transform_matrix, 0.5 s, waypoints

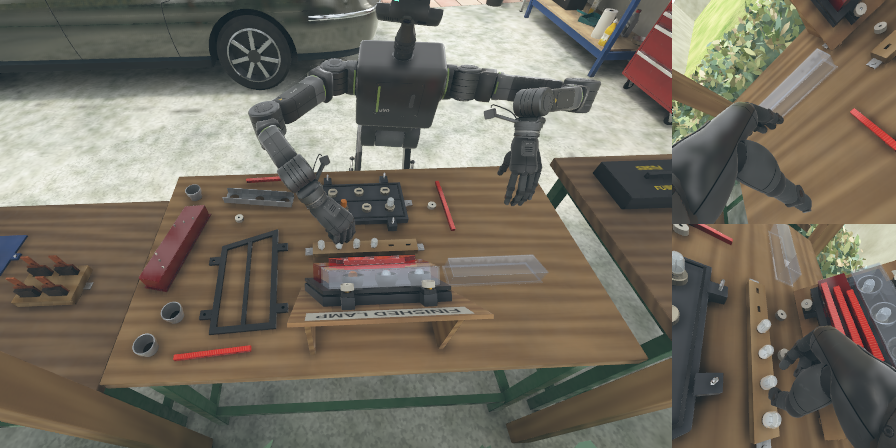R 633 -153 71, 0 0 -100, 37 93 0, 15, tips 15 25 124, 15 68 126, 6 43 74, -10 40 66, -21 39 59. L 463 300 137, 0 0 -100, -100 1 0, 96, tips 15 12 123, 21 -106 124, 4 -106 125, -13 -107 122, -28 -104 102. Base. Camera 1169 -103 783, -63 -7 -77, -10 100 -1
right matrix: -0.928 0.373 0.002 0.633 0.373 0.928 0.000 -0.153 -0.002 0.001 -1.000 0.071; gripper: 0.015; thumb: 0.015 0.025 0.124; index: 0.015 0.068 0.126; middle: 0.006 0.043 0.074; ring: -0.010 0.040 0.066; little: -0.021 0.039 0.059
left matrix: -0.008 -1.000 -0.001 0.463 -1.000 0.008 -0.003 0.300 0.003 0.001 -1.000 0.137; gripper: 0.096; thumb: 0.015 0.012 0.123; index: 0.021 -0.106 0.124; middle: 0.004 -0.106 0.125; ring: -0.013 -0.107 0.122; little: -0.028 -0.104 0.102
base: 0.000 0.000 0.000

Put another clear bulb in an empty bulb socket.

right matrix: -0.927 0.375 0.004 0.633 0.375 0.927 -0.001 -0.153 -0.004 0.000 -1.000 0.042; gripper: 0.016; thumb: 0.015 0.026 0.124; index: 0.015 0.067 0.125; ring: -0.010 0.040 0.065
left matrix: -0.008 -1.000 -0.002 0.463 -1.000 0.008 -0.004 0.300 0.004 0.001 -1.000 0.136
